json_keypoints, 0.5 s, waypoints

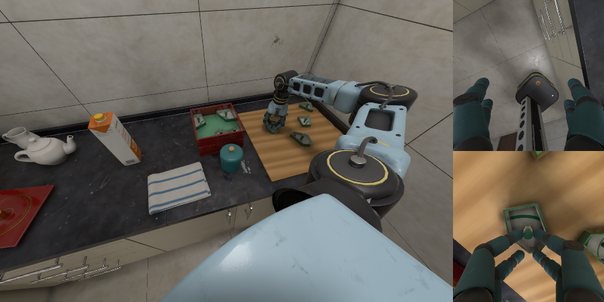R 392 -583 795, -1 0 -100, -86 -52 1, 14, tips 19 -15 131, 19 15 131, -19 14 131, -19 -14 131. L 289 406 940, 0 0 -100, 67 -74 0, 112, tips 19 66 131, 19 -66 131, -19 -66 131, -19 66 131. Base. Head -40 52. Camera 109 -49 1300, 47 -40 -78, -64 -77 0
{"right": {"points": [393.4, -583.5, 914.9, 406.2, -574.5, 794.8, 377.6, -591.9, 795.1], "thumb": [18.5, -15.1, 130.6], "index": [18.6, 14.6, 130.7], "middle": [-18.6, 14.2, 131.1], "ring": [-18.6, -14.2, 131.0]}, "left": {"points": [288.5, 405.7, 1060.3, 332.9, 356.9, 940.3, 244.6, 454.6, 940.2], "thumb": [18.6, 66.1, 131.0], "index": [18.6, -66.1, 131.0], "middle": [-18.6, -66.1, 131.0], "ring": [-18.6, 66.1, 131.0]}, "base": [0.0, 0.0, 0.000], "head": [-0.699, 0.900]}

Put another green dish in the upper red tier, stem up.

{"right": {"points": [393.5, -583.3, 917.2, 400.5, -577.8, 797.1, 383.4, -588.2, 797.3], "thumb": [18.5, -4.8, 126.8], "index": [18.6, -1.2, 123.8], "middle": [-18.6, -2.2, 124.0], "ring": [-18.6, 1.6, 123.8]}, "left": {"points": [288.7, 405.8, 1060.2, 333.1, 356.8, 940.4, 244.9, 454.6, 940.1]}, "base": [0.0, -0.1, 0.000]}
